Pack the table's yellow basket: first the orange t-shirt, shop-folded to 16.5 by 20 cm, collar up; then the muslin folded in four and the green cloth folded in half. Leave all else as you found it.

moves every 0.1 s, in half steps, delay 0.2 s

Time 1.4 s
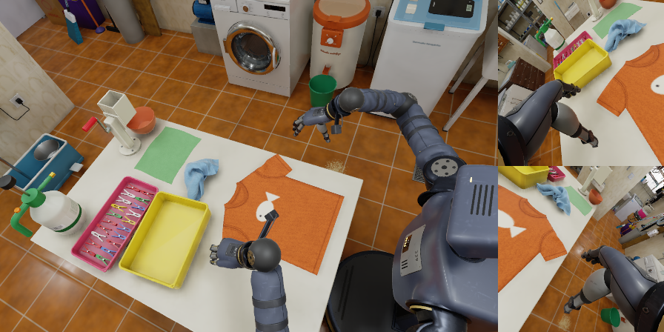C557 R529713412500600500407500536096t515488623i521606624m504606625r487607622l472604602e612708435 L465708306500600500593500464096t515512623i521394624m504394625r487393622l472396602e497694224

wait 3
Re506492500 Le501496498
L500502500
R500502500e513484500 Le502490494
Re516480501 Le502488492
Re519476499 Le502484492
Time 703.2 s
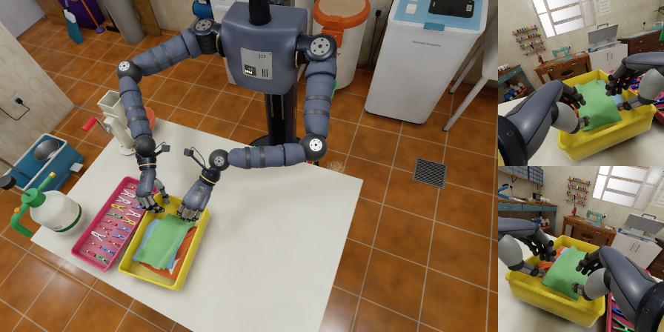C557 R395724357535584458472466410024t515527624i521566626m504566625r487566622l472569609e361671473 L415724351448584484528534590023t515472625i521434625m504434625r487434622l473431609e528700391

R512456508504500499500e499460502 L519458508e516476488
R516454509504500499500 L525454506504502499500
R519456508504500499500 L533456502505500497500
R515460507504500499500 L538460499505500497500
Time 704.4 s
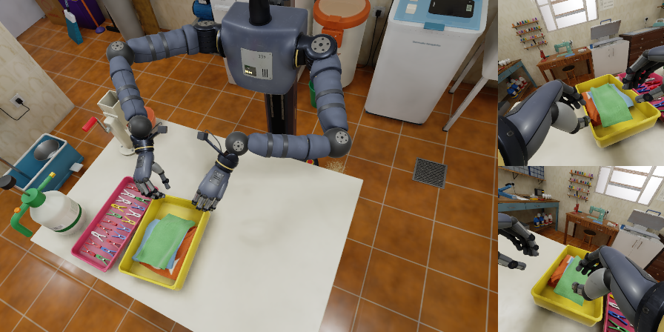C557 R403703360537586466471475407024t515527624i521566626m504566625r487566622l472569609e363653472 L436703350450586491528526593023t515472625i521434625m504434625r487434622l473431609e547688386

L511498497
hold
hold
hold
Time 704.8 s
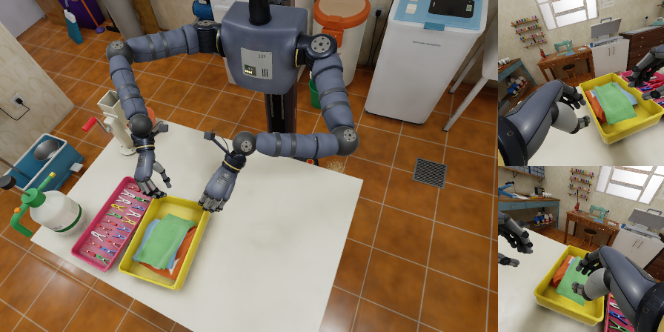C557 R404702360537587466471476407024t515527624i521566626m504566625r487566622l472569609e363652472 L440702349450586493529525592023t515472625i521434625m504434625r487434622l473431609e549688386

R501498504t500492500i500508500m500508500r500509500l500508500 L501498504t500508500i500492500m500492500r500492500l500492500
R504498507t500484500i500517500m500515500r500515500l501513500 L505498506501500498500t500517500i500483500m500485500r500488500l500485500
R507494512502500501500t500477500i500524499m500518500r500521500l501520500 L510496509501500496500t500524500i500477500m500482501r500482501l500480500
R509494517503500503500t500474500i500526499m500521500r500525500l500521497 L512494514501500496500t500527500i500474500m500479501r500477501l500479497
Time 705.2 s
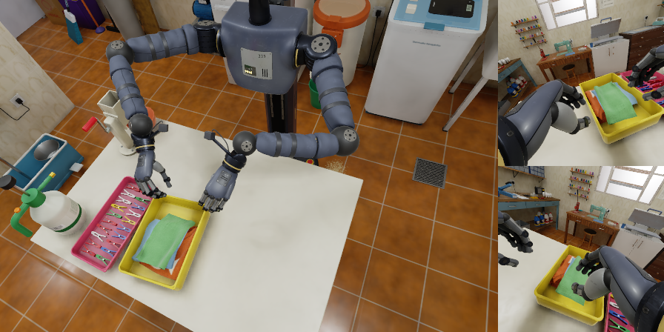C557 R404702360537587466471476407037t515521624i521573626m504573626r487574622l472576610e363652472 L441702349450587493529524593037t515479625i521427626m504427625r487427622l473424609e550688386

R511494520t501478500i500522499m500526500r500523500l500518494 L513494519501500496500t501522499i500478499m500474499r500476501l500481494
R512492522503500503500t501484499m500521500r500516500l500514494 L515494519501502496500t500517498m500479499r500481499l500486493
R513492525503500503500t500491498m500512499r500509499 L517492520501502496500i500493499r500488498e517486499
R514492523503500503500i500503499r500505499 L517492520502502494500t500504499i500496499r500494499
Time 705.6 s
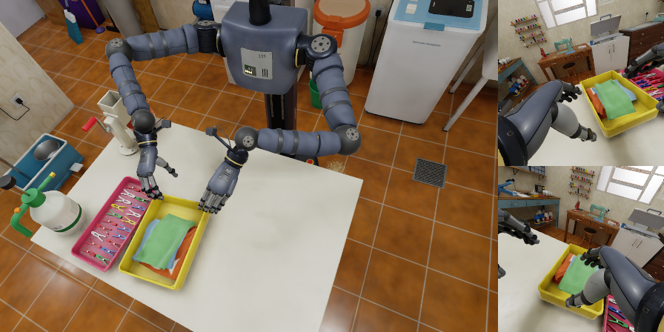C557 R406701365535588468472478407096t515492624i521603625m504603626r487602622l473598606e362651475 L443701353453588494530523593095t515508624i521398625m504398625r487399623l473399604e552687386

R512494522503498503500l499504498 L517492520
R511492524503498503500e499486510 L514492521499502496500
R513492525503500503500 L515494519500502494500
R514492523503500503500 L517494520502500494500
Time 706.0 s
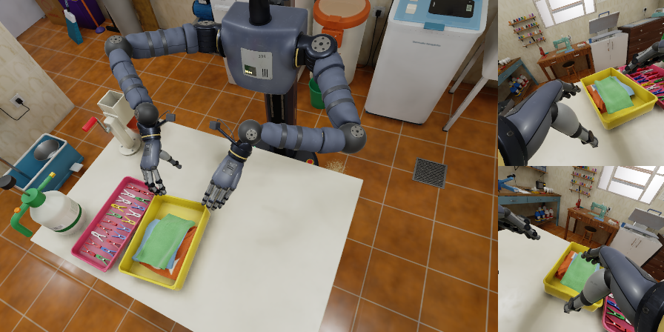C557 R409699370533590471473479406096t515488623i521606624m504606625r487607621l472604603e362649477 L447699357456590494532522592096t515512623i521394624m504394625r487393622l473399604e555684386

R512494522503500503500 L517492520502500494500
R512492522503500503500 L515492519501502496500
R513492525505500504500 L514492521501502496500
R513494525505500504500 L516494522502502494500
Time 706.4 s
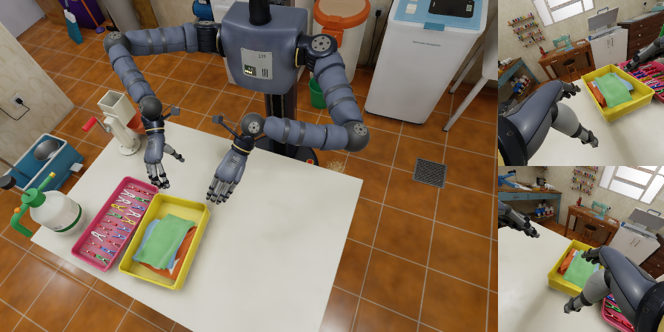C557 R412697375531591472473481406096t515488623i521606624m504606625r487607621l472604602e361647479 L451697361459591495533520592096t515512623i521394624m504394625r487393622l473399604e557683386

R514494523503500503500 L517492520
R512494522503500503500 L517492520501502496500
R511492524503498503500 L517492520502502494500
R511492524503498503500e501486511 L515492519502502494500
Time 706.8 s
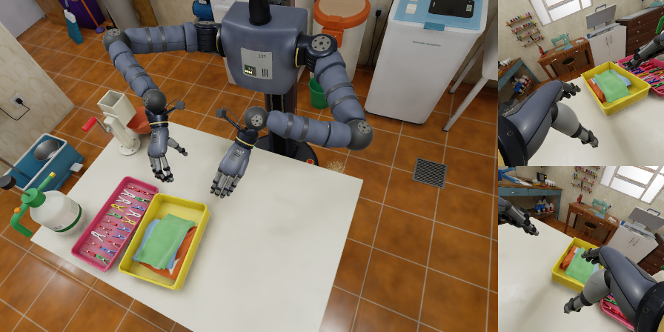C557 R414696380529592475473483405096t515488623i521606624m504606625r487607621l472604602e361646481 L454696366462592497535518592096t515512623i521394624m504394625r487393622l473399604e559681386

R514492523503500505500e502484507 L514494521500500494500
R514494523503500505500e503488505 L515494519499500496500
R514492523503500503500 L517492520501502496500
R511494524504500501500 L517492520502502494500
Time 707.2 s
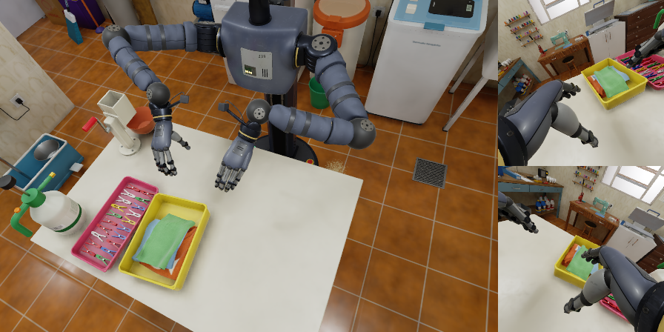C557 R417695385526594477474484405096t515488623i521606624m504606625r487607621l472605602e361643483 L458695370466594497536516592096t515512623i521394624m504394625r487393622l473399604e560680386

R511494520503500503500 L513494519
R509494517503500503500 L510494516501502496500
R509496513 L509496511
R507496511502500501500 L508498507501500498500
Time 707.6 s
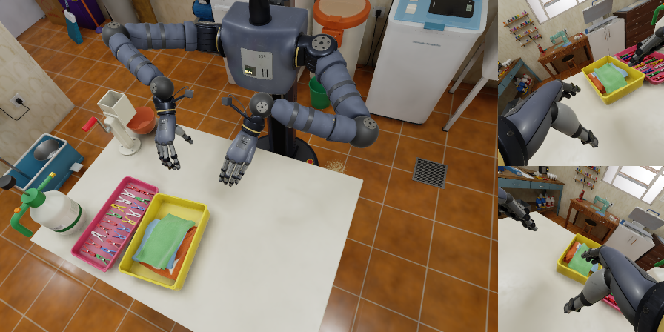C557 R419693390524595479474486404096t515488623i521606624m504606625r487607621l472605602e361642484 L461693374469595498538514591096t515512623i521394624m504394625r487393622l473399604e562678386

hold
L499498502
hold
L500500500
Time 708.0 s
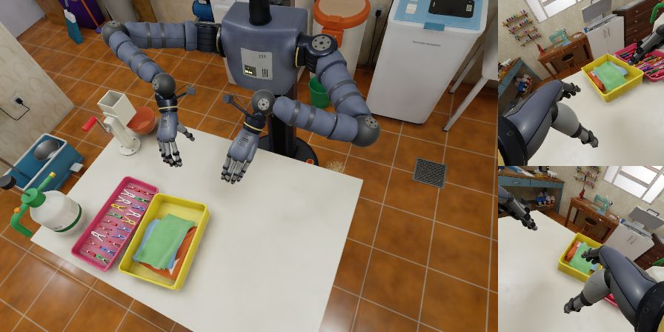C557 R420693391524595480474486404096t515488623i521606624m504606625r487607621l472605602e361641485 L462693375469595498538514591096t515512623i521394624m504394625r487393622l473399604e562678386

hold
hold
hold
hold
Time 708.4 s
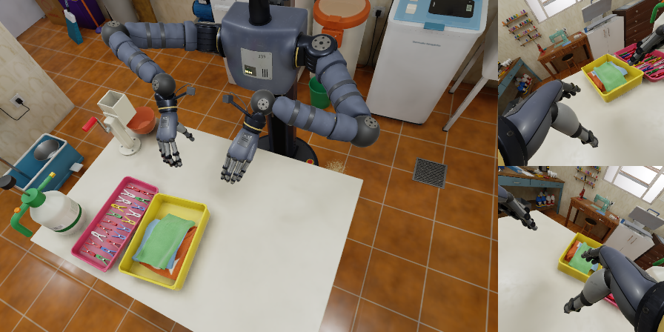C557 R420693391524595480474486404096t515488623i521606624m504606625r487607621l472605602e361641485 L462693375470595498538514591096t515512623i521394624m504394625r487393622l473399604e562678386

hold
hold
hold
hold
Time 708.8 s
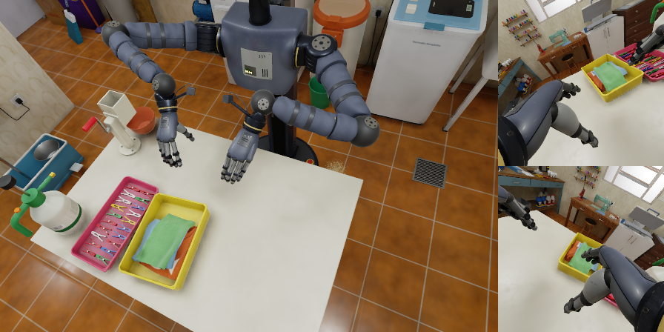C557 R420693391524595480474486404096t515488623i521606624m504606625r487607621l472605602e361641485 L462693375470595498538514591096t515512623i521394624m504394625r487393622l473399604e562678387

hold
hold
hold
hold
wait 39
done
